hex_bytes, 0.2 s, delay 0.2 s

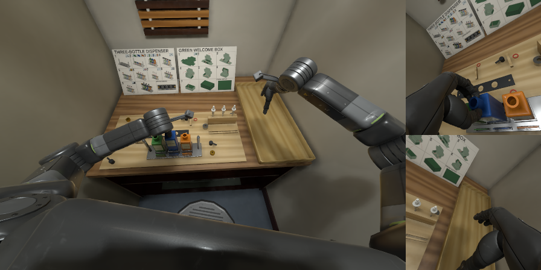R 278 418 469, 0 100 0, 20 0 98, 96, tips 15 -12 123, 21 106 124, 4 106 125, -13 107 122, -28 104 102. L -158 505 365, 0 100 0, 38 0 -92, 17, tips 15 -31 124, 24 -64 125, 6 -62 125, -10 -42 56, -22 -42 51. Base. Camera 690, 0 82 57, 100 0 0

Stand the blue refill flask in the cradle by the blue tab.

8008008008008008000008008008008008008008008008008008008008008008007FA80082181180680EFA2800800800800800800800800800800800800800800800800800800
